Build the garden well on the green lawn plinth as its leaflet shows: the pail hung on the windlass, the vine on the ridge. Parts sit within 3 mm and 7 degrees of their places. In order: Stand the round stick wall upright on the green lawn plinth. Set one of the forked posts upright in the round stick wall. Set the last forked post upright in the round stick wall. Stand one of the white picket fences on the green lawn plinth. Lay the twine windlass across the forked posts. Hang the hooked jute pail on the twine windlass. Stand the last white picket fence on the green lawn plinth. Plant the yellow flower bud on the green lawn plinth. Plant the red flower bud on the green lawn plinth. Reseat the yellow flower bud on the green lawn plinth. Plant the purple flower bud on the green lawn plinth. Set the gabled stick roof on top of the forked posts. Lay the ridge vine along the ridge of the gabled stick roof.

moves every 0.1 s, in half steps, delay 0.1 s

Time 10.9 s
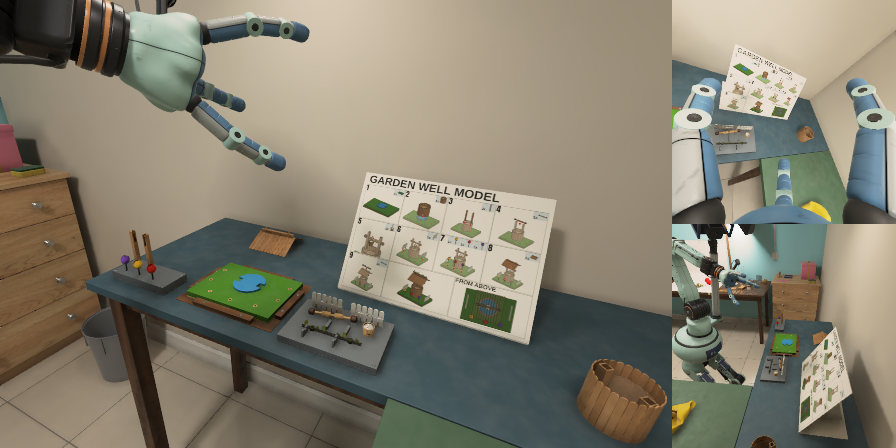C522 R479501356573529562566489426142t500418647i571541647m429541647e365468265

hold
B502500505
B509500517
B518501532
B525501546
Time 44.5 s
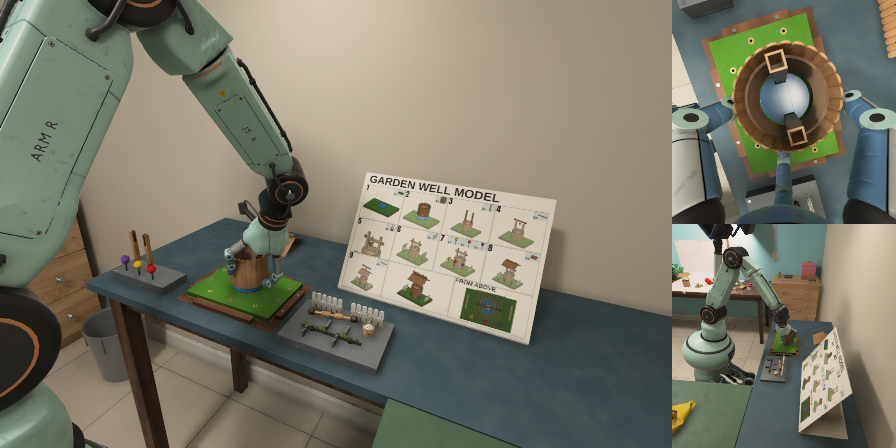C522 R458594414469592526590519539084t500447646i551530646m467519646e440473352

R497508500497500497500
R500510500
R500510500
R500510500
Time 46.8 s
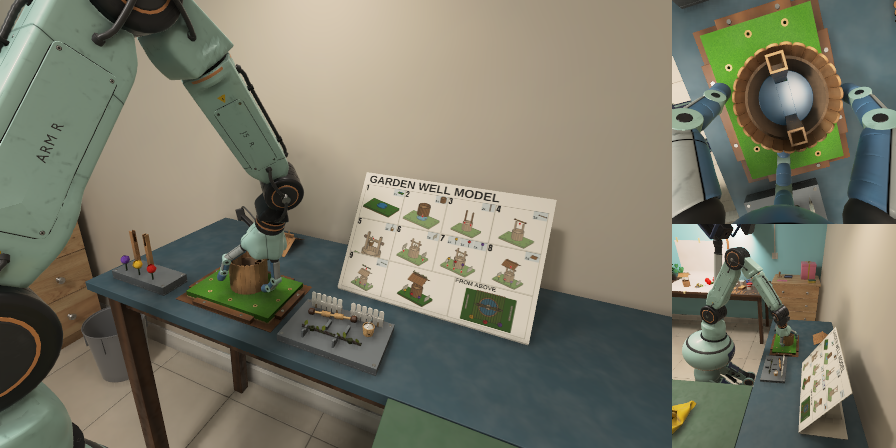C522 R457597414471593524590518539106t500427647i563537647m467519646e441474354

R500464500t500497500
R499450499
R499448499
R500454500
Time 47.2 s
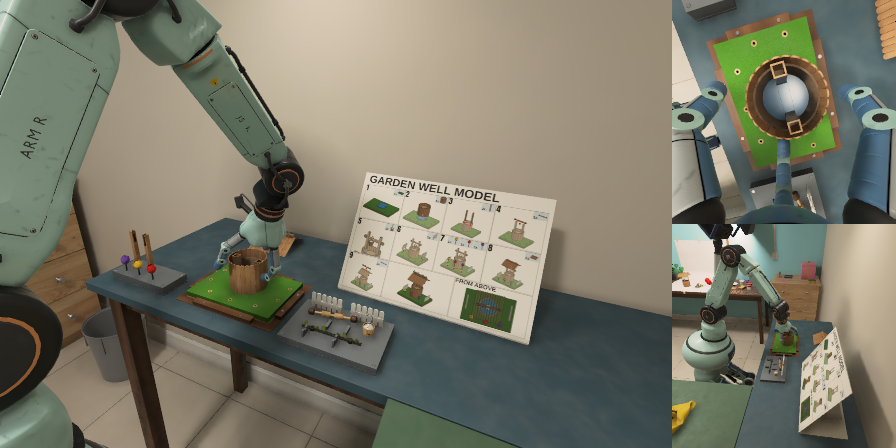C522 R457588414471593525591518539109t500424647i563537647m467519646e438471349

R501464501
R501480501t500501500
R500494500
hold
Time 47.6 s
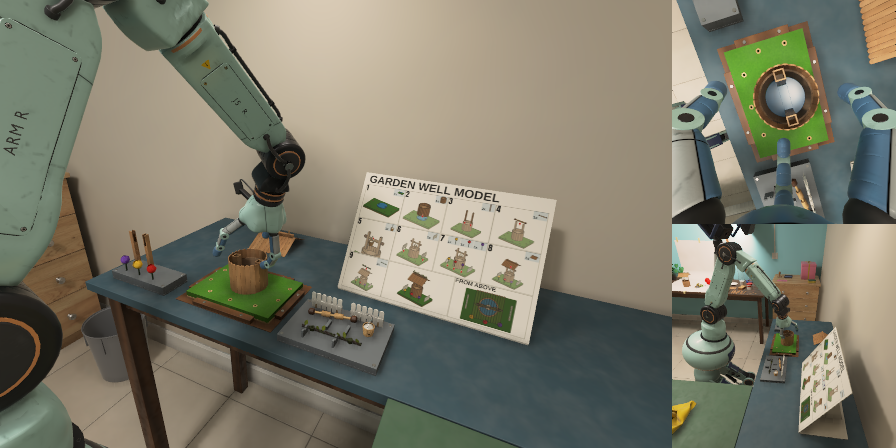C522 R457582414471593524590518539108t500424647i563537647m467519646e435469346

hold
R496482501501494496500t500520500i490494500m510494500
R491464503503486492500
R480460505503478489500t500517499i490494500m510495500
R469464508503472486500t500509500i490494500m505498500
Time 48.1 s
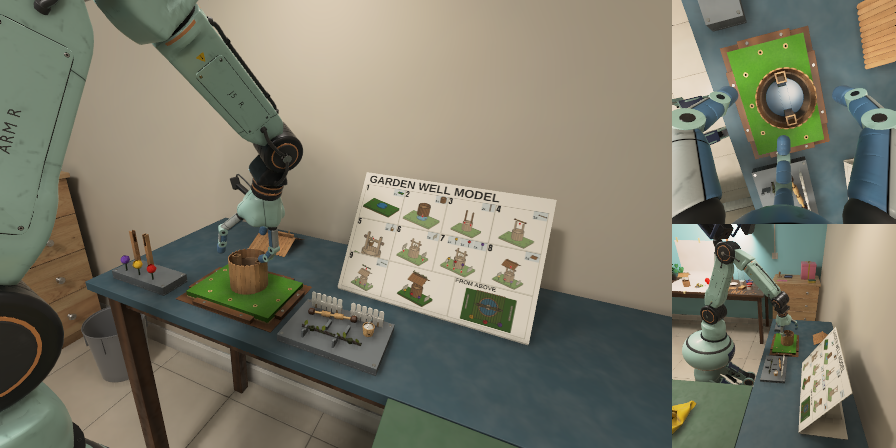C522 R457578414473593524589514544087t500440647i556532647m474515647e433467343

R460472511505470482500t500507500i490494500m503499500
R456482512505470482500t500508500i490494500
R452488513503470483500t500511500i490494500
R449492513503470483500t500512500i490494500
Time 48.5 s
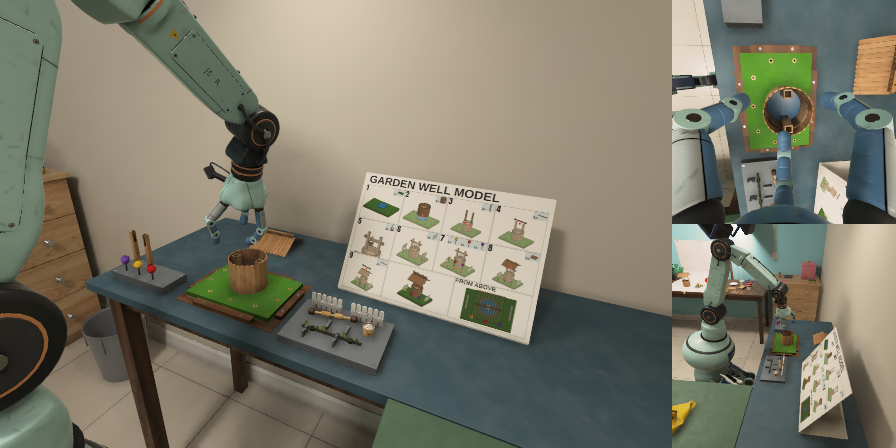C522 R448572416480596522578502562068t500451647i544526647m479513647e427465338

R446496513505470482500t500512500i490494500
R446498513506468483500t500512500i490494500
R446498516506468483500t500512500i489494500
R446500516503470483500t500508500i489494500
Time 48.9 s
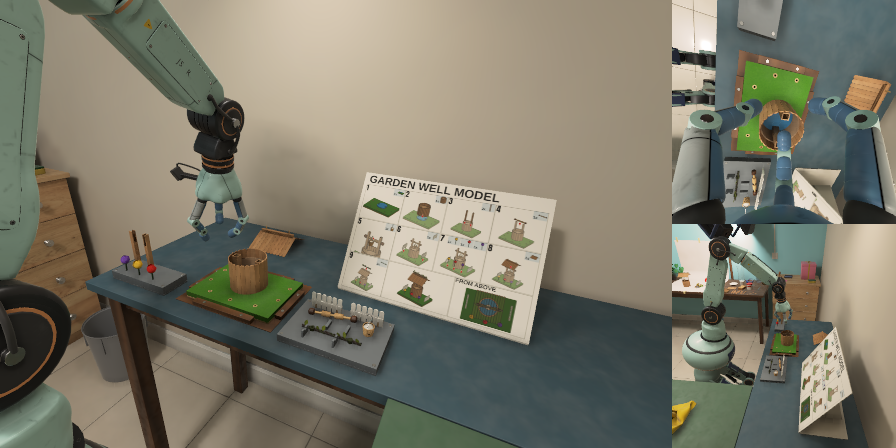C522 R437571419489597521560490579049t500465647i533519647m479512646e424464336

R443500513503470483500t500506500i495497500
R446500513506470483500i495497500
R446500513506468483500t500503499i497498499m504498499
R445500515503468483500t500506498i492495497m508495497
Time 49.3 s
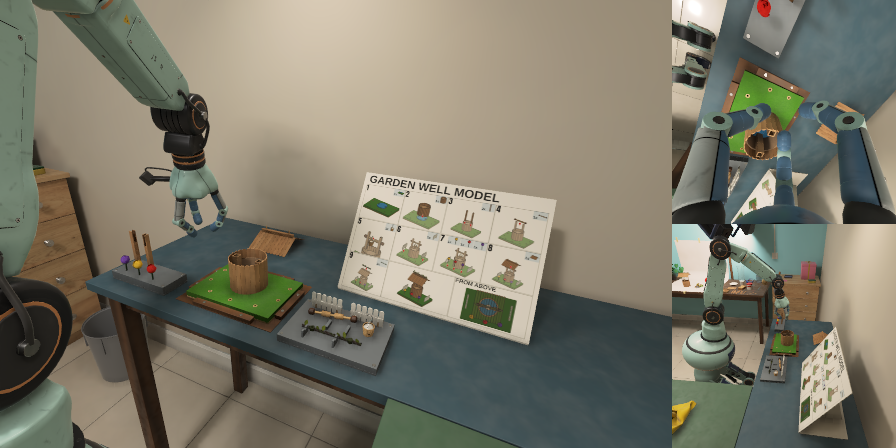C522 R425571423497597523538480590036t500475647i524514647m479512646e423464335

R445500515503470483500t500501500i499499500m499500500
R446500513506470483500t500499501
R445500512506470483500
R445500512505470482500m498501501
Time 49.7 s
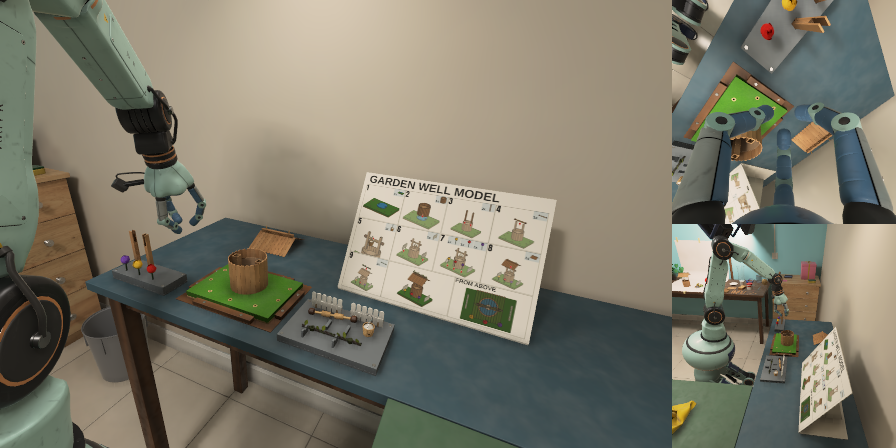C522 R413571426505596526513473595029t500477646i520512646m481511646e421464337

R445500515505468482500
R445500515503468483500
R446500513503470483500
R446502513506470483500
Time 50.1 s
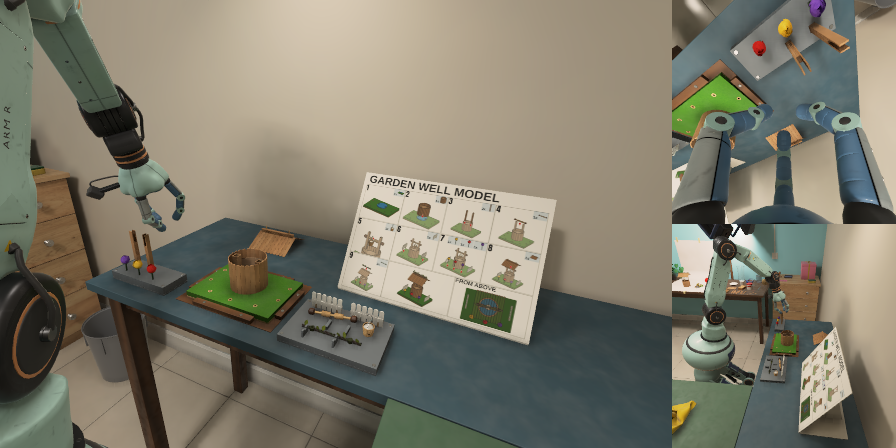C522 R401571429512594531486471594032t500476647i521512647m479512647e418465341

R446502513506468483500
R446500513503468483500
R449502513503470483500
R453504512504472485500
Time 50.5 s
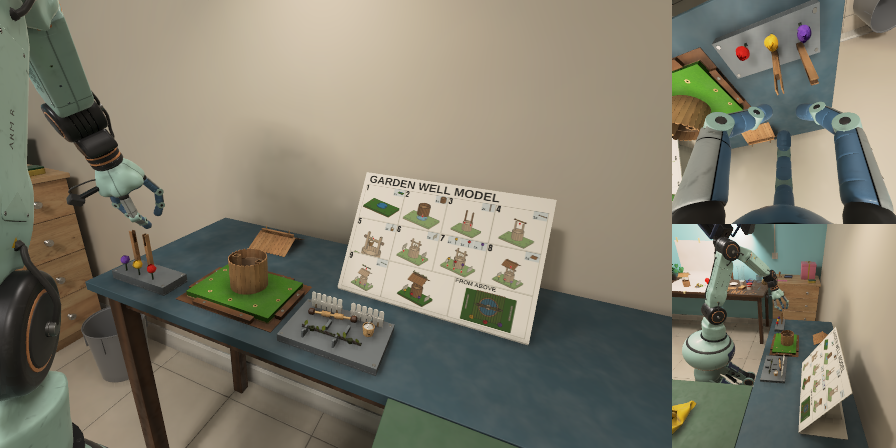C522 R389571432516591538460471587032t500476647i521512647m479512647e414466345

R462508509504476487500
R470512507503480489500
R482514504503486492500
R491516503501490496500
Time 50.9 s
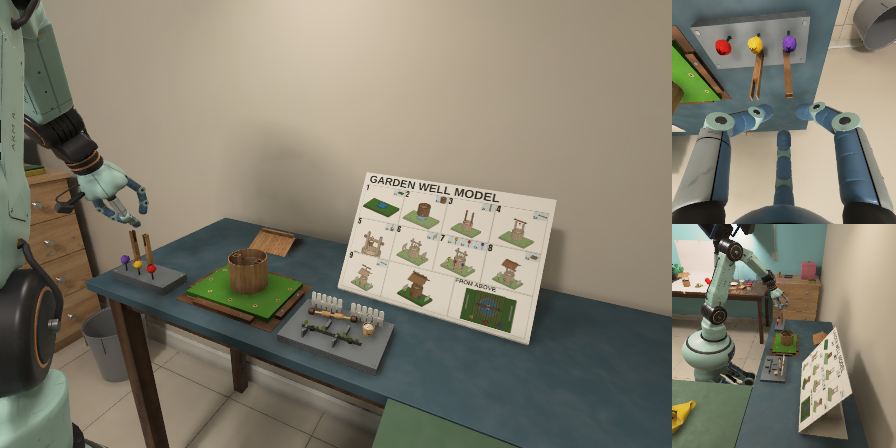C522 R380572434519588543441475577032t500476647i521512647m479512647e409468348

R497510500
hold
hold
hold
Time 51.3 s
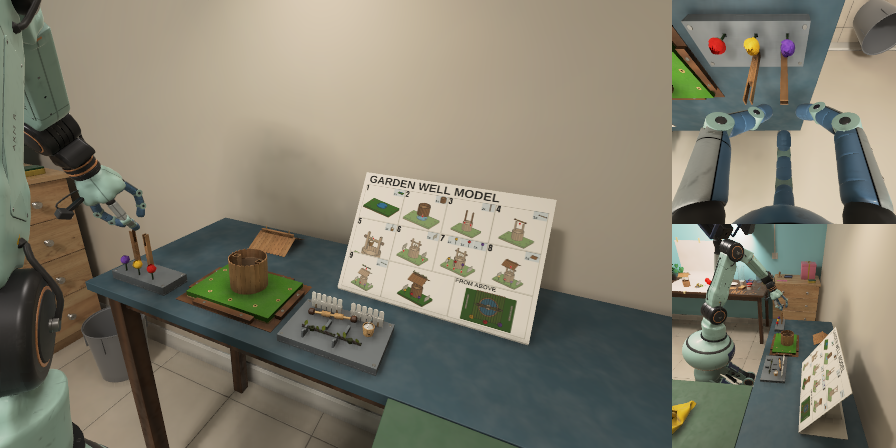C522 R379574435519587545438475574032t500476647i521512647m479512647e408469350

hold
R499518499501500499500
R499534499
R499538499
R499534499
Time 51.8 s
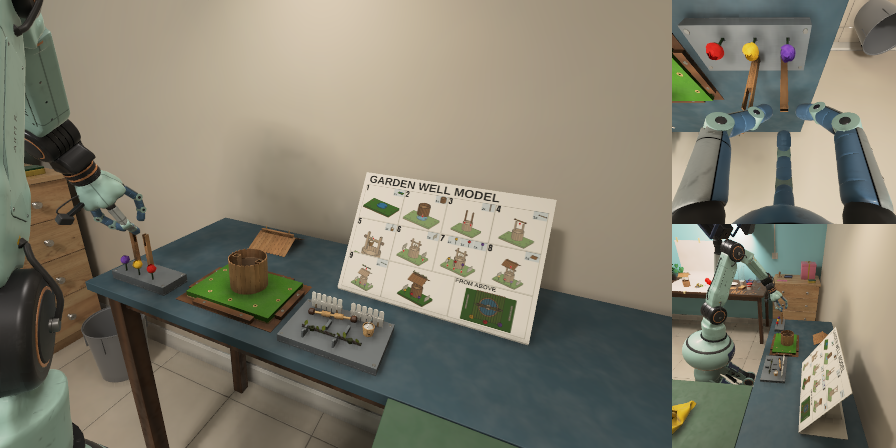C522 R379578435519587545437475574032t500476647i521512647m479512647e407470351

R500532497
R501532499
R500528500
R500522500
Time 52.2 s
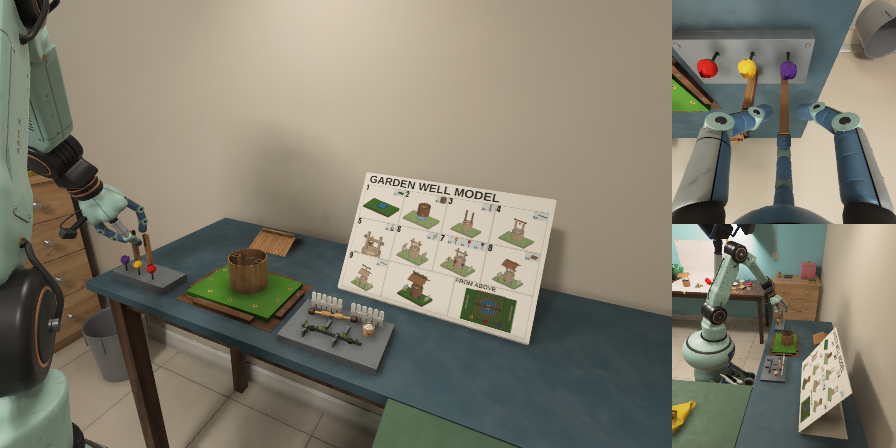C522 R379585434519587545438475574032t500476647i521512647m479512647e405472355

R500512500
hold
hold
Rt500505501i496498501
hold
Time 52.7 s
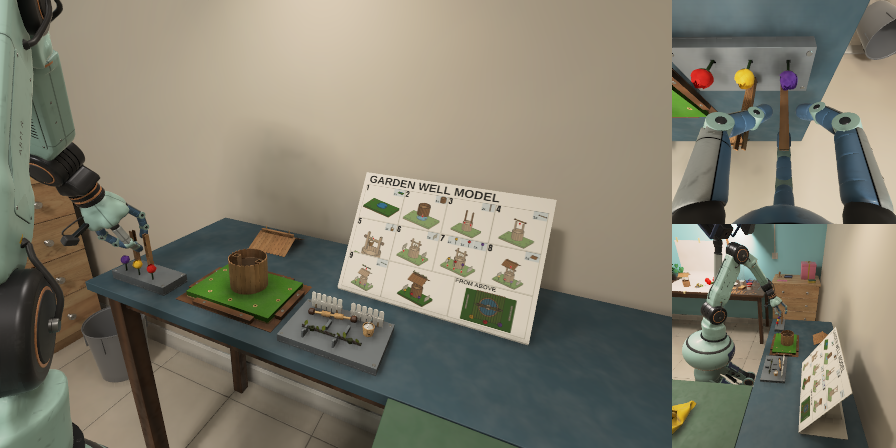C522 R379588434519587545437475574032t500476647i521512647m479512647e404473357

Rt500506501i496498501
Rt500508499i495497500
Rt500507499i494497499
Ri495497499
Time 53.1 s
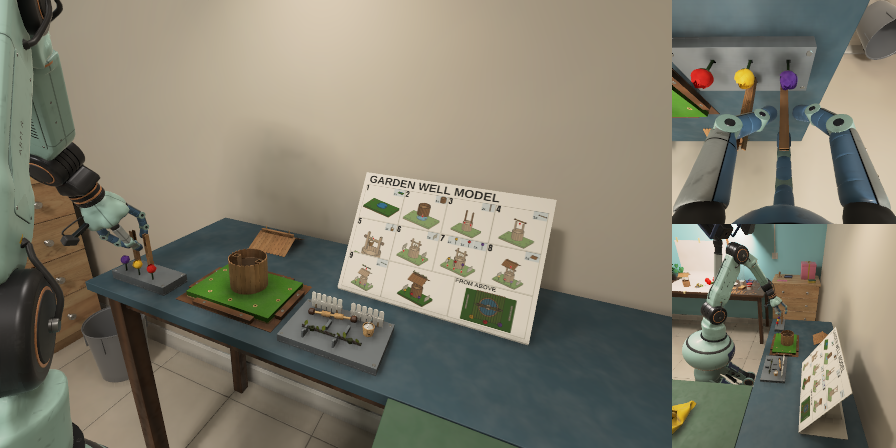C522 R379588434519587545437475574024t500483648i517510648m479512647e404473357

hold
Ri498498499
Rt500502499i497497498
Rt500503499i496497498
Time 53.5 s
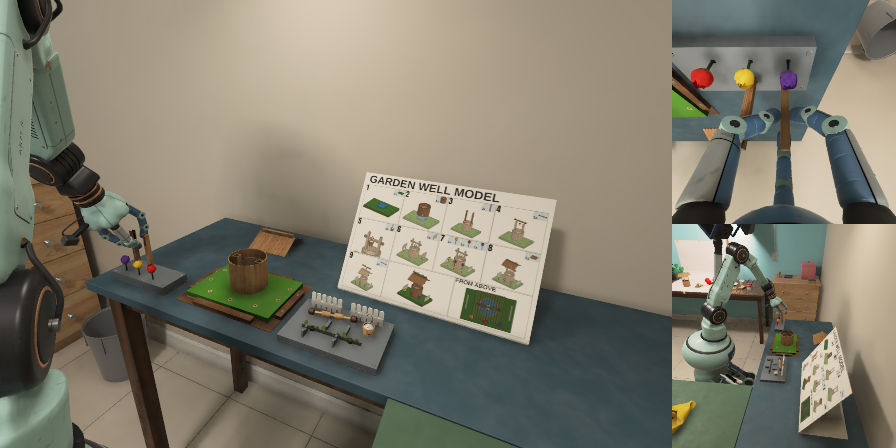C522 R379588434519587545437475574019t500487647i513508647m479512647e404473357

Rt500504498i495496497
Ri494496498
R500496500t500504498i494495497
R500480500
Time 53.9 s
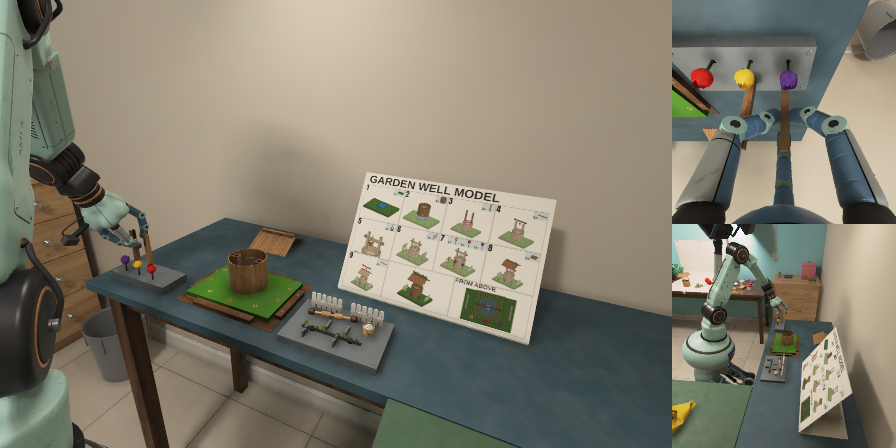C522 R379588434519587545437475574017t500489647i512507647m479512647e404473357

R501462501
R506450503
R511442506500502500500
R522426512
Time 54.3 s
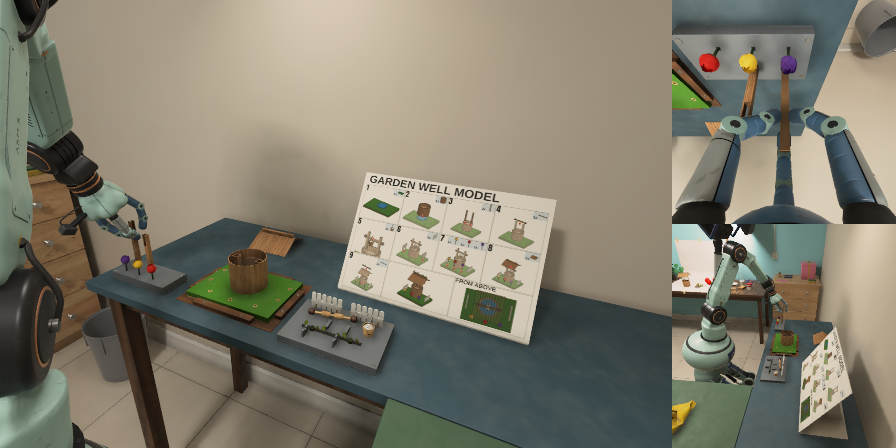C522 R379581435519587546437475574017t500489647i511507647m479512647e406470353

R532410519
R538404522
R538402525
R539400523
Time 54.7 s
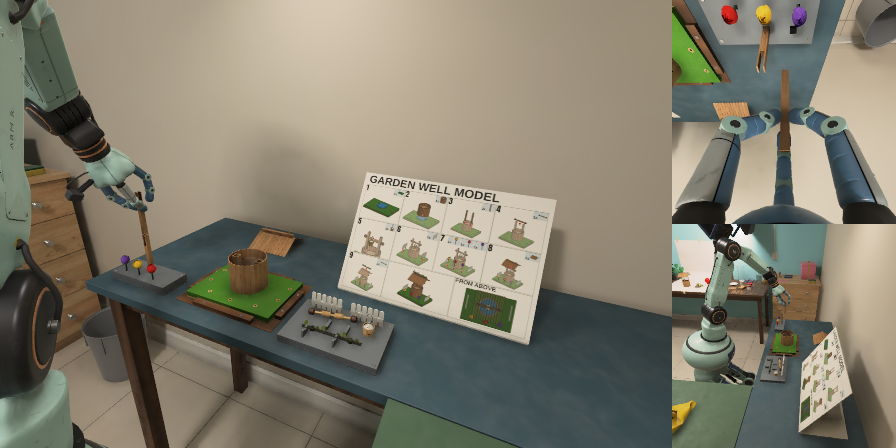C522 R386562438519587545438475574017t500489647i511507647m479512647e413466344

R539402520
R545406520
R553410518
R572428508
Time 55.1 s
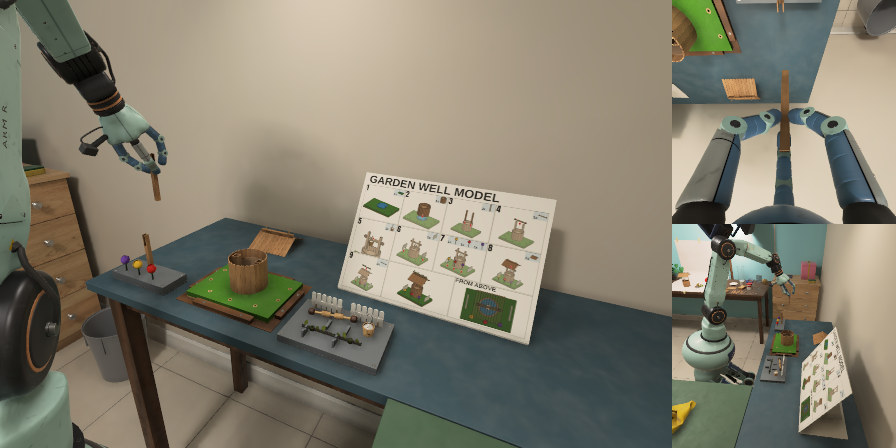C522 R395540443519587545438475574017t500489647i511507647m479512647e417464338

R591450499
R598484486
R597516476
R588542467500500497500
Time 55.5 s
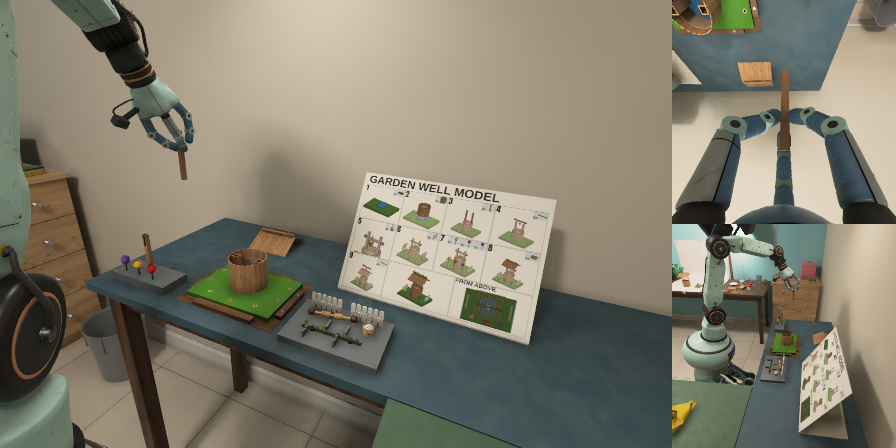C522 R413530443519587545438475574017t500489647i511507647m479512647e421462331

R578562460
R567574457
R559578457
R552580456
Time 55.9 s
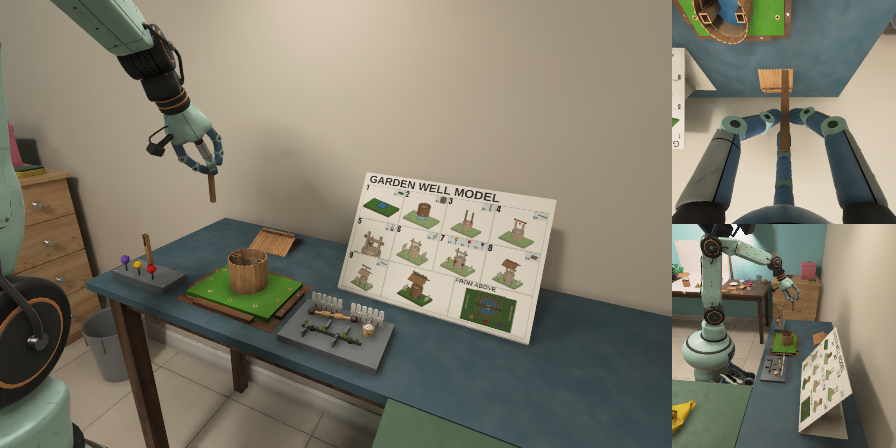C522 R431542435519587546437475574017t500489647i511507647m479512647e422461324

R546578458
R539568465
R530556471
R523542478
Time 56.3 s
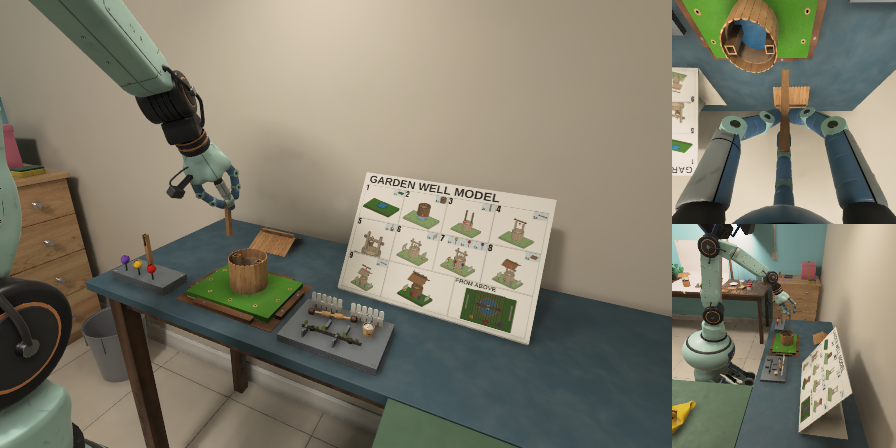C522 R442559426520587546437475574017t500489647i511507647m479512647e421461323

R516530485
R509516492
R503504497
hold
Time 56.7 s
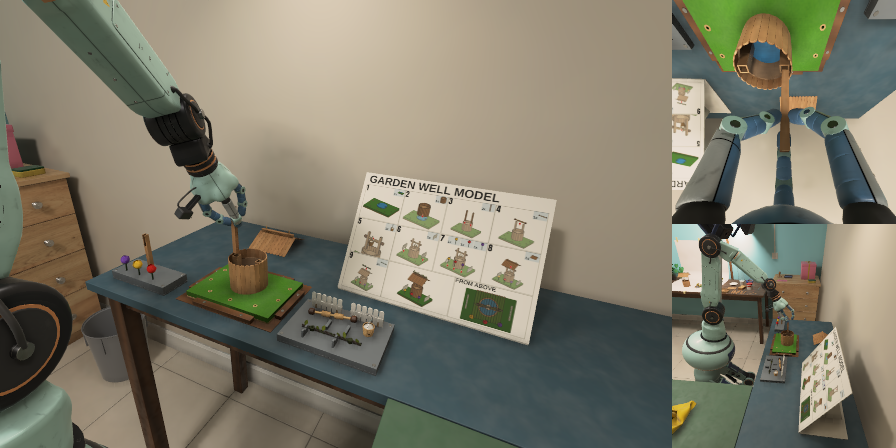C522 R445566422520587546437475574017t500489647i511507647m479512647e421461324

hold
hold
R500502500500496500500
R500506500500494500500
R501510501500494500500
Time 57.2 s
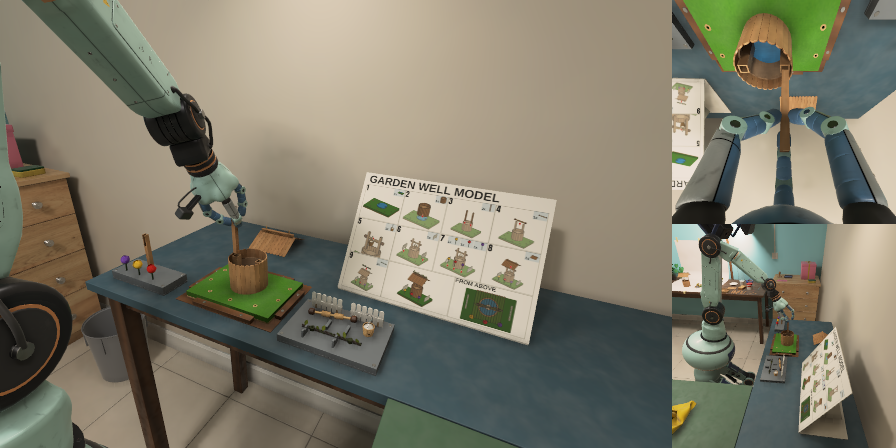C522 R445566422519587546437476573017t500489647i511507647m479512647e421461324

R500512500
R500512500
R500510500
R500512500
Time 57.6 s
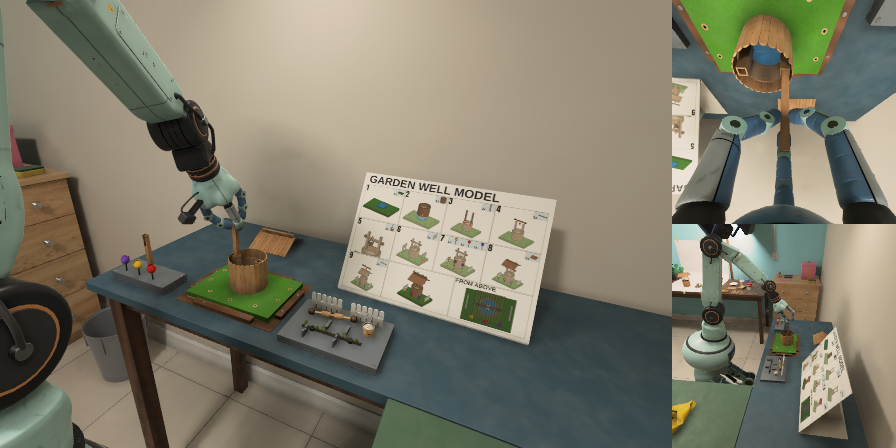C522 R445569423518587546435476572017t500489647i511507647m479512647e422461326

R500512500
R500510500
R500510500
R500512500
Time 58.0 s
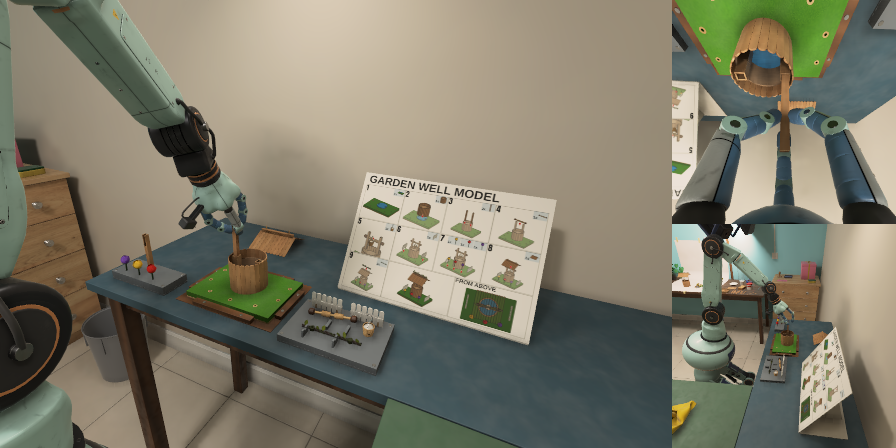C522 R445571423518587546435476572017t500489647i511507647m479512647e422462328

R500512500
R500510500
R500510500
R499510499
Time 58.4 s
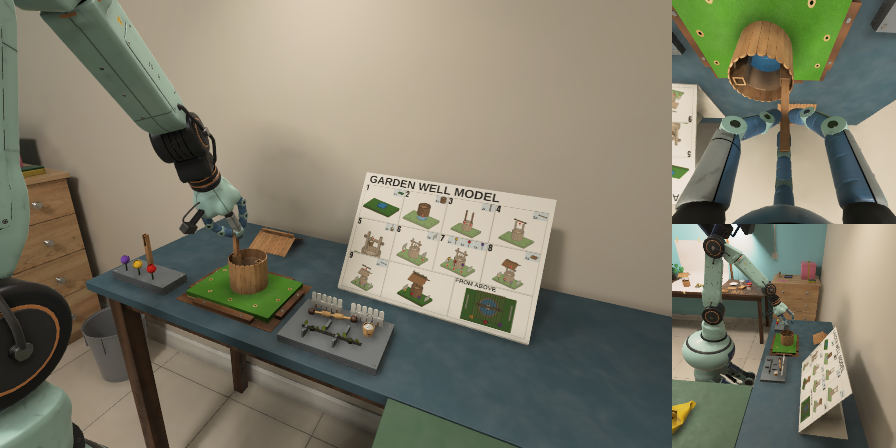C522 R446573423518587546435476572017t500489647i511507647m479512647e422462329

hold
R500500500
hold
hold
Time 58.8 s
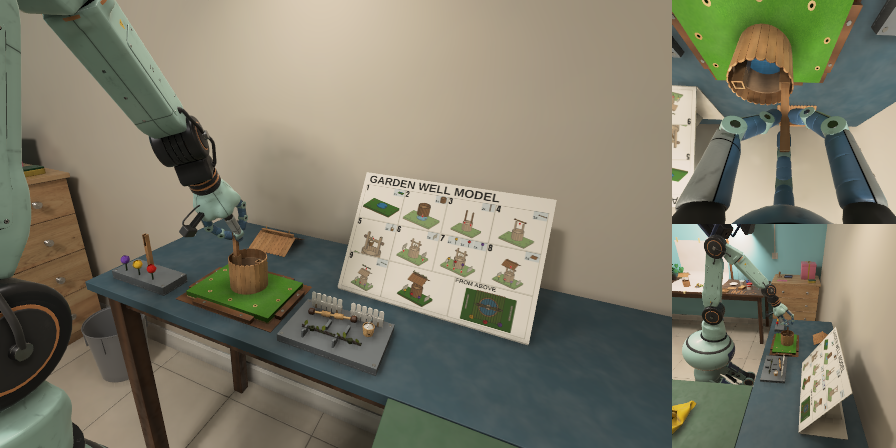C522 R445575422518587546435476572017t500489646i511508647m479512647e423462330

Rt500495499i504502500
hold
Rt500495499
Rt500494499i504502499
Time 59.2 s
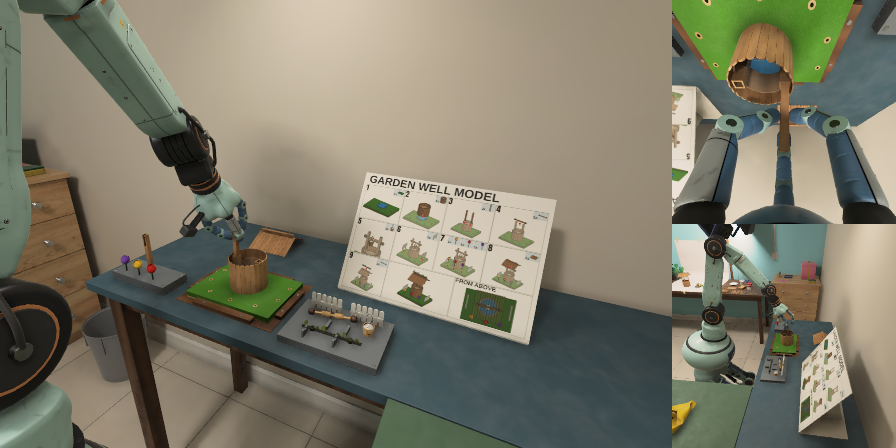C522 R445575423518587546435476572021t500485646i513509647m479512647e423462330

Rt500491501i504502499
Ri505502500
Ri505502501
hold
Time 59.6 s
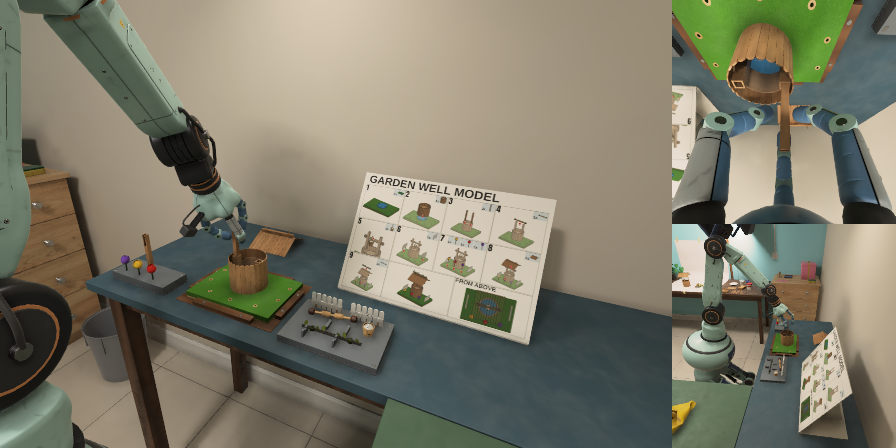C522 R445575423518587546435476572030t500476646i518511646m479512647e423462330

hold
R500478500t500501500
R500454500
R500442500
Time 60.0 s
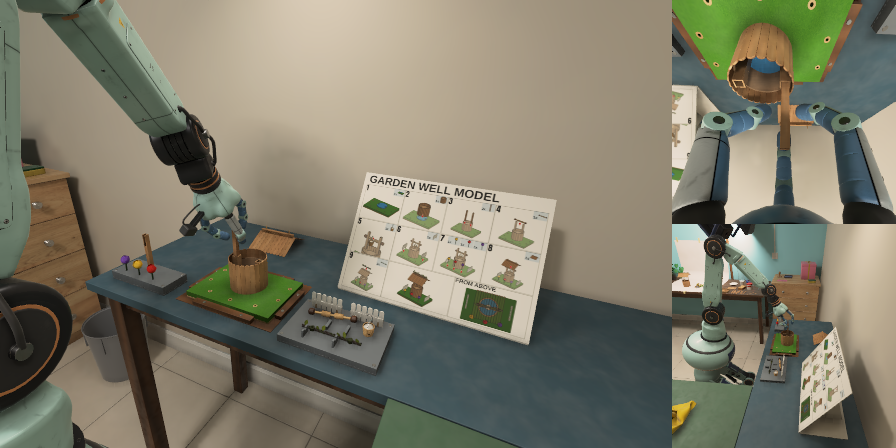C522 R446573423518587546435476572033t500475646i521512647m479512647e422462329

R499442499500498500500
R485458490500488500500
R472474480500476500500
R462488470500468500500
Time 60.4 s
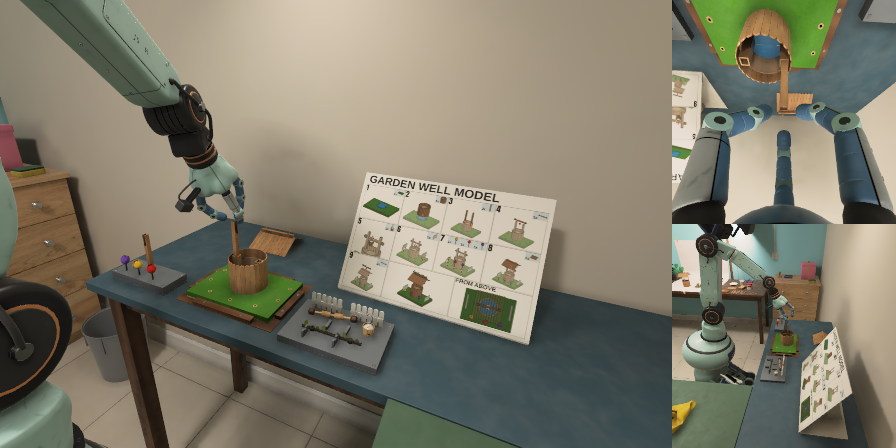C522 R444561421517587547432476569032t500476646i521512647m479512647e420461320

R457496467500466500500
R454498470499464501500
R451500472499462501500
R451502478499462501500
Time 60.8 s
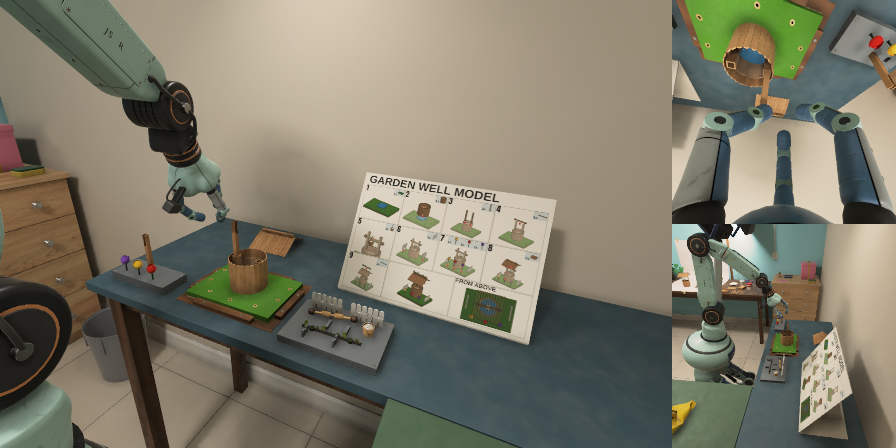C522 R435560415505587550417476550032t500476646i521512647m479512647e419460311

R448500484500462500500
R448500492500462500500
R445500498499460501500
R443500505499462501500
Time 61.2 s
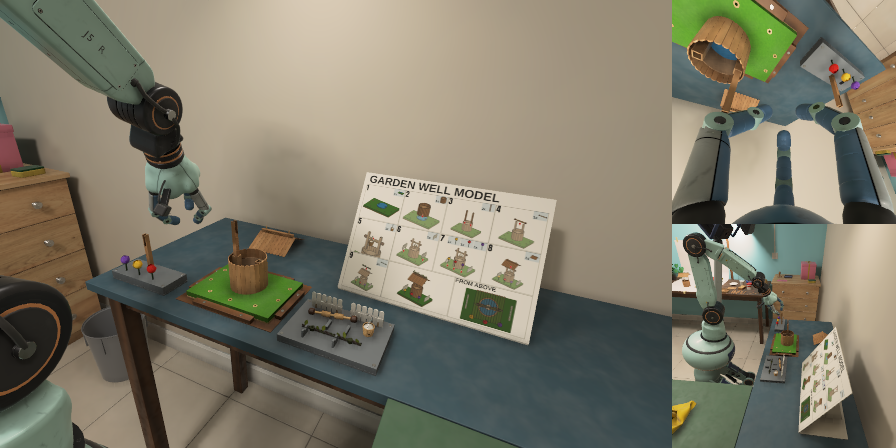C522 R423560411491587549406476524032t500476646i521512647m479512647e419460307

R443502508500462500500
R447508515500462500500
R450512520499462501500
R451518528499462501500
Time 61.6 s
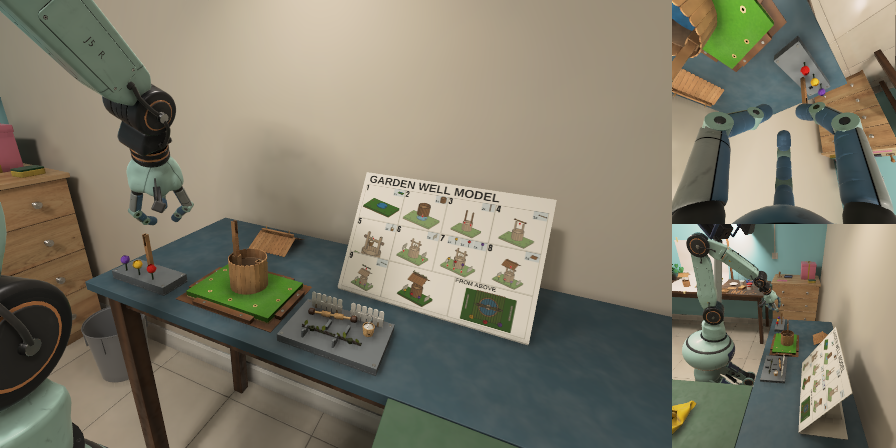C522 R410561412478587543403477496032t500476646i521512647m479512647e421460312

R456522532500462503500
R458526535501464501500
R458530535501464501500
R460532536500464500500
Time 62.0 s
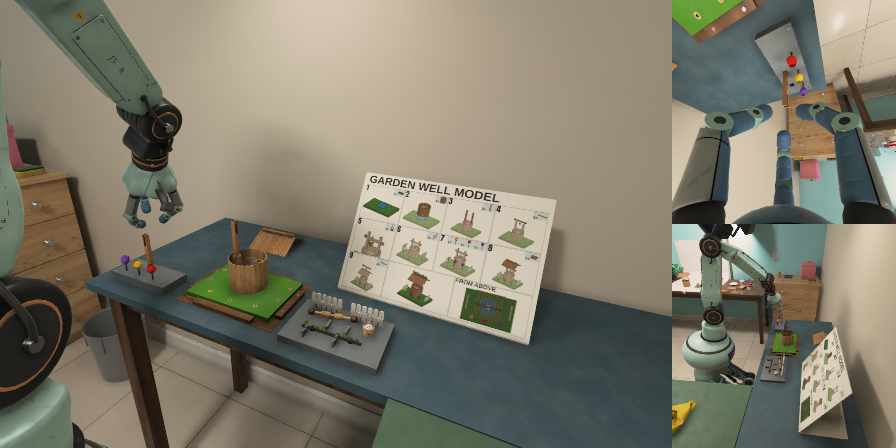C522 R400565419466587535408477469032t500476646i521512647m479512647e422461326

R464530538500464500500
R470526532501470501500
R476522526500476503500
R483516520500484500500
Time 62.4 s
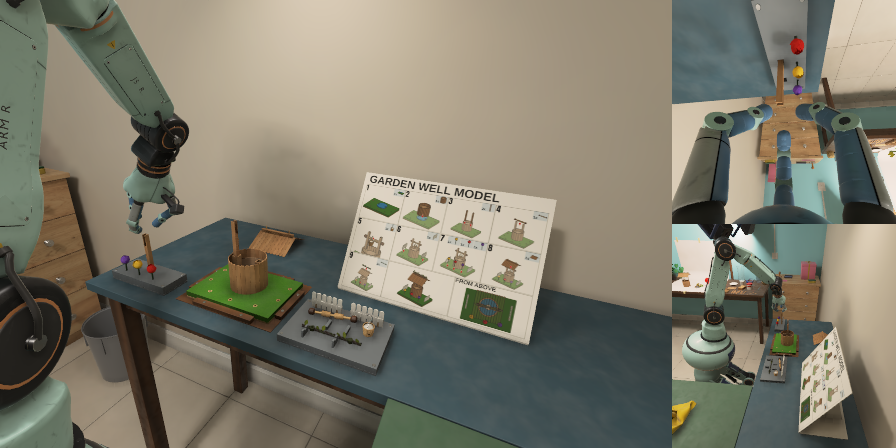C522 R392572427458588525419477446032t500476646i521512647m479512647e422465342

R488512514500488500500
R493506507
hold
hold
